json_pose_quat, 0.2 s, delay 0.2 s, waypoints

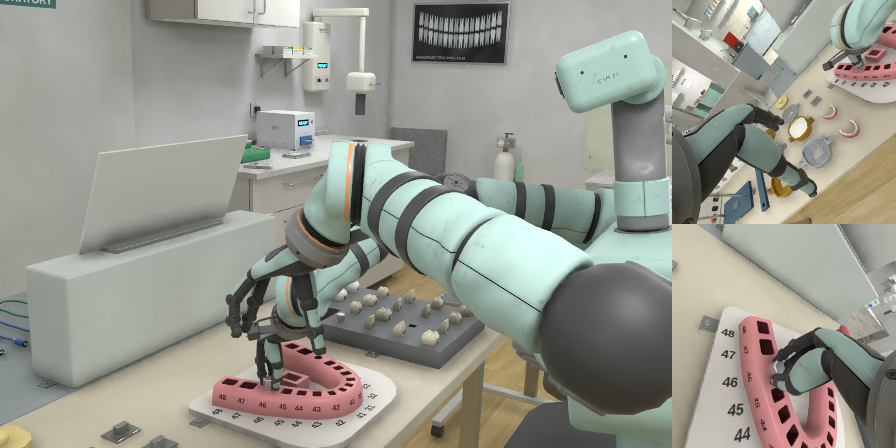R 547 109 57, -1 3 -100, 83 -56 -3, 7, tips 10 29 104, 21 53 106, 4 44 103. L 347 370 268, 0 0 -100, -100 0 0, 81, tips 13 10 103, 18 -89 104, 3 -90 105. Base. Camera -63 947 556, 50 -84 -23, -86 -52 2
{"right": {"position": [0.547, 0.109, 0.057], "rotation": [0.015, -0.883, -0.469, 0.000], "gripper": 0.007, "thumb": [0.010, 0.029, 0.104], "index": [0.021, 0.053, 0.106], "middle": [0.004, 0.044, 0.103]}, "left": {"position": [0.347, 0.370, 0.268], "rotation": [0.001, -0.707, 0.707, 0.000], "gripper": 0.081, "thumb": [0.013, 0.010, 0.103], "index": [0.018, -0.089, 0.104], "middle": [0.003, -0.090, 0.105]}, "base": [0.000, 0.000, 0.000]}

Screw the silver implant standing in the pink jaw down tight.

{"right": {"position": [0.549, 0.113, 0.058], "rotation": [0.015, -0.883, -0.470, -0.003], "gripper": 0.020, "thumb": [0.011, 0.021, 0.104], "index": [0.021, 0.061, 0.105], "middle": [0.005, 0.057, 0.104]}, "left": {"position": [0.348, 0.370, 0.267], "rotation": [-0.001, -0.707, 0.707, 0.000]}, "base": [0.000, 0.000, -0.001]}
